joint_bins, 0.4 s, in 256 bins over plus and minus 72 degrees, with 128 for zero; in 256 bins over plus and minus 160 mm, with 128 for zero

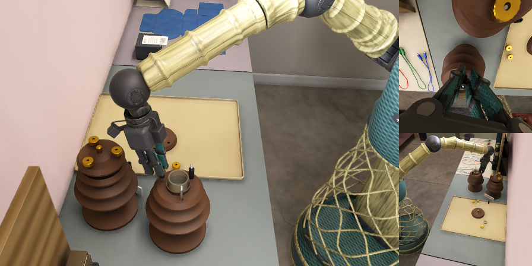R joints 124 -3 -3 55 13 -78 45, 948 -161 1054, -15 16 -98, -74 -67 0, 13. Torso joints 602. Base. Camera 1189 420 1765, -39 -62 -69, -87 49 5

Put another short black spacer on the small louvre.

127 128 128 129 128 130 128 21 128 128 128 128
